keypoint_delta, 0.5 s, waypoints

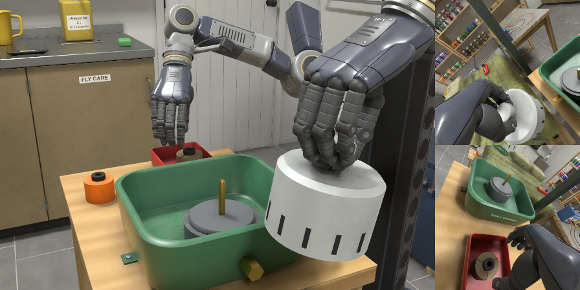R -75 322 895, 0 100 0, -10 0 -99, 70, tips 15 4 124, 21 89 125, 4 89 125, -12 90 122, -27 91 109. L 122 175 436, 0 100 -1, 94 1 34, 23, tips 14 -29 123, 21 -66 125, 4 -68 125, -12 -62 122, -28 -64 110. Base. Camera 415, 0 36 93, 100 0 0

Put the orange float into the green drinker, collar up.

R408502432520500499478500499t500500500i500500500m500500500r500500500l500501500 L500500500485499495514500505t502483495i499509498m500505499r500500500l500500500 B500500500
